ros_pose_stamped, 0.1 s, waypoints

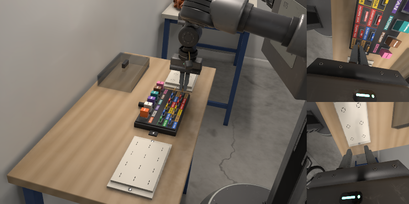R 384 -338 152, 0 0 -100, 96 -27 0, 38. L 414 -98 61, 0 0 -100, 96 -26 0, 4. Camera 551 938 639, -2 -85 -53, -100 -1 7
right_pose: {position: {x: 0.3836, y: -0.3378, z: 0.1517}, orientation: {x: 0.796, y: 0.606, z: -0.001, w: 0.001}}
right_gripper: {position: 0.0377}
left_pose: {position: {x: 0.4140, y: -0.0977, z: 0.0612}, orientation: {x: -0.795, y: -0.607, z: 0.001, w: 0.000}}
left_gripper: {position: 0.0039}

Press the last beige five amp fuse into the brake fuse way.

right_pose: {position: {x: 0.3835, y: -0.3378, z: 0.1521}, orientation: {x: 0.796, y: 0.606, z: 0.002, w: 0.001}}
left_pose: {position: {x: 0.4143, y: -0.0978, z: 0.0472}, orientation: {x: -0.794, y: -0.608, z: 0.001, w: 0.000}}
left_gripper: {position: 0.0000}
